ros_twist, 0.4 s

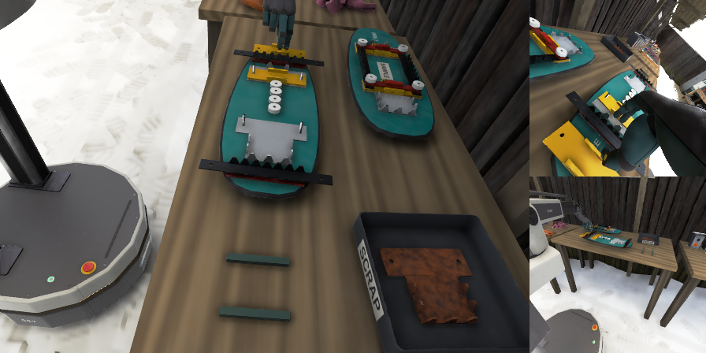R 729 182 949, 1 -1 -100, 17 -99 1, 54, tips 15 13 122, 23 82 123, 6 82 123, -8 31 78, -18 32 70. Base. Camera 703 -666 1338, 3 68 -73, 99 7 10

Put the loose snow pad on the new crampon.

twist: {linear: {x: 0.003, y: 0.101, z: -0.054}, angular: {x: 0.00, y: -0.01, z: -0.38}}
gripper: {position: 0.055}
thumb: {thumb_x: 0.000, thumb_y: 0.000, thumb_z: 0.000}
index: {index_x: 0.000, index_y: 0.000, index_z: 0.000}
middle: {middle_x: 0.000, middle_y: 0.000, middle_z: 0.000}
ring: {ring_x: 0.000, ring_y: 0.000, ring_z: 0.000}
little: {little_x: 0.000, little_y: 0.000, little_z: 0.000}
cmd_vel: {linear: {x: 0.000, y: 0.000}, angular: {z: 0.000}}
